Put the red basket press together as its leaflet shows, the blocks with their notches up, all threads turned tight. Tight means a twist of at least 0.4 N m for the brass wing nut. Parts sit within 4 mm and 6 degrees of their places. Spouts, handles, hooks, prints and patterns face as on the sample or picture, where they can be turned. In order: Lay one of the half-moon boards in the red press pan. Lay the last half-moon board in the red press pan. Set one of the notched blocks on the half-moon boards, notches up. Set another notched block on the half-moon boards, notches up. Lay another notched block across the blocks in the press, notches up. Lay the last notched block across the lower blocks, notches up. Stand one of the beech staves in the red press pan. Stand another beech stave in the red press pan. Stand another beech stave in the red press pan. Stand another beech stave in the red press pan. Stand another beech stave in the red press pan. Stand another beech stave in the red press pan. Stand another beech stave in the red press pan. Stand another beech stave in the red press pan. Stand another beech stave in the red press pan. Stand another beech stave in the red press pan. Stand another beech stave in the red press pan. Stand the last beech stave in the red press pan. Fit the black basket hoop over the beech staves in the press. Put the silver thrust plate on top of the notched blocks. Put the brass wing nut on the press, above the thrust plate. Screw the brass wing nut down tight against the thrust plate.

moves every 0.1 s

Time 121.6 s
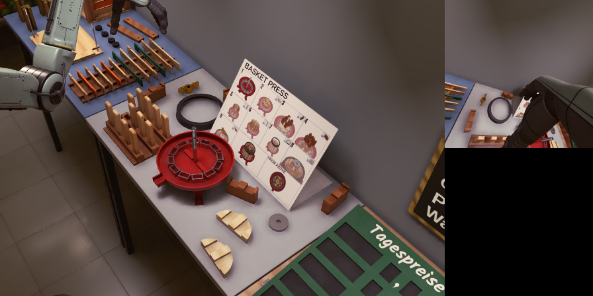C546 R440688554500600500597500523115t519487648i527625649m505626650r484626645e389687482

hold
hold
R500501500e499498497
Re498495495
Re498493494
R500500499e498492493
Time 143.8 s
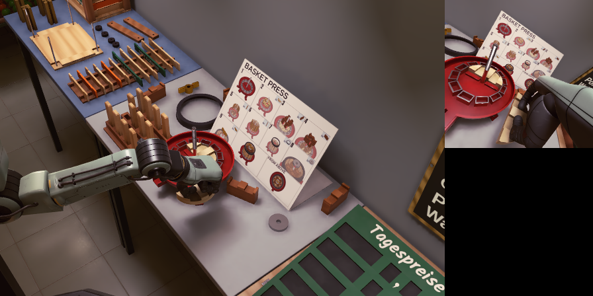C546 R486750454499600506589498546007t522537629i524572631m508554576r487552568e380707413

R494500516500522500500
R494500516501521500500
R494500517501521500500
R494500517500521500500
R494500517500522500500
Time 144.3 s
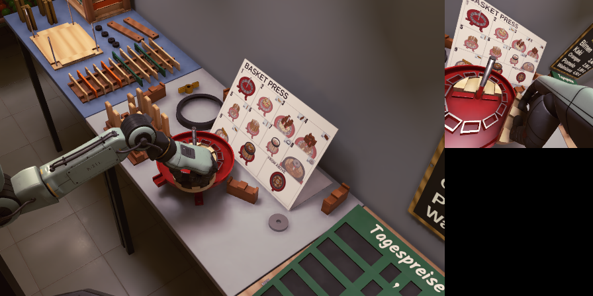C546 R482750463502600506600498506007t522537629i524572631m508554576r487552568e378707410

R494500517500523500500
R494500518500524500500
R493500520500525500500
R493499521500527500500
R492499522500530500500
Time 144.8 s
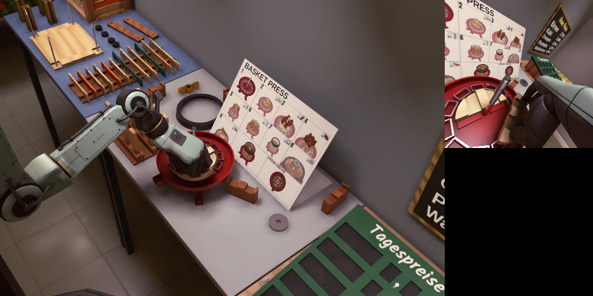C546 R479750473506600505591497459007t522537629i524572631m508554576r487552568e386707416

R491500524500532501500
R492501524500531501500
R493503522500528501500
R494505516500520501500
R497504508500511501500
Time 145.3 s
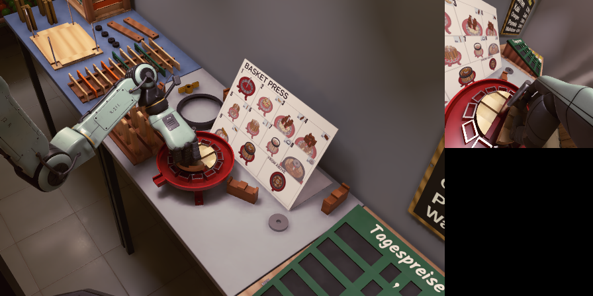C546 R475752484508600502561496421007t522537629i524572631m508554576r487552568e399704434

R499503502501505501500
hold
R500501500500500501500
hold
R500500500500500501500
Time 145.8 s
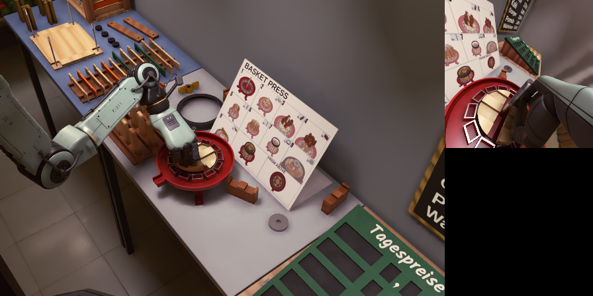C546 R475752485507600502559497419007t522537629i524572631m508554576r487552568e400704435

hold
hold
R500499500501500499500
R501498500502501498500
R502499500503501498500
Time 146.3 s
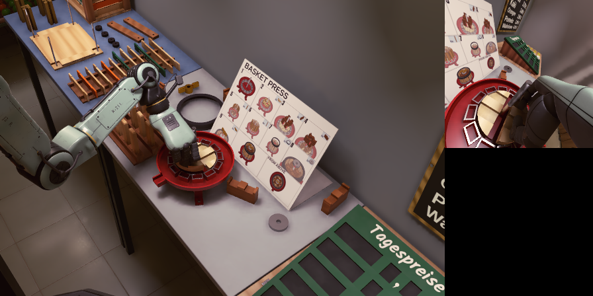C546 R475752485509600504558498419007t522537629i524572631m508554576r487552568e400704435

R502501500503501498500
R501503500502501498500
R501504500
R500505500
R500506500
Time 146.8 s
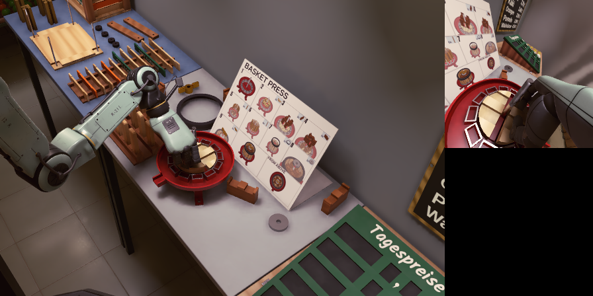C546 R476754485511599507557499418007t522537629i524572631m508554576r487552568e399704434

R499507500
R499507500
R500507500
R500507500
R500505500
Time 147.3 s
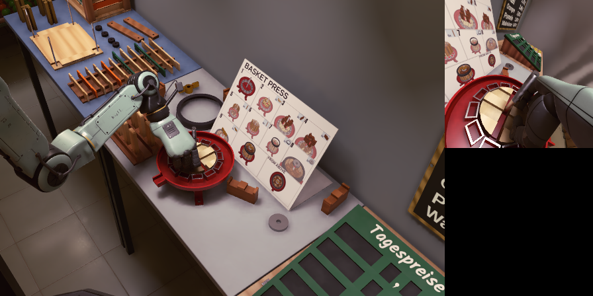C546 R476758485511599506557499418007t522537629i524572631m508554576r487552568e399704433

R501503500
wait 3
Rt501504498i501497498
Rt501500500i500499500
Rt500499500i500501500
hold
Rt500498500i500502500
Rt500498500i500502500
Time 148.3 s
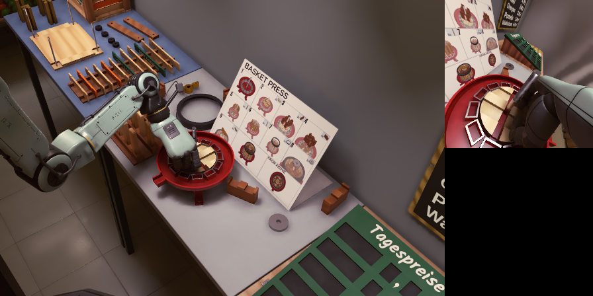C546 R476759485511599507557499418010t522535629i524574631m508554576r487552568e399704433

Rt500496500i499506500
Ri499506500
Rt500499500
Ri500501500
R500499500i500499500
R500497500
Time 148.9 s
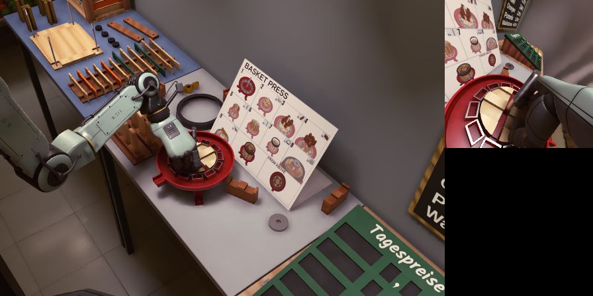C546 R476758485511599507557499418015t522532629i523579631m508554576r487552568e399704433

R500493500i500501500m500499504r500499503
R500487500i500501500m500498508r500499506
R500483500t500501500m500498509r500499506
R500481500m500500508r500499506
R500485500m500501505r500498505
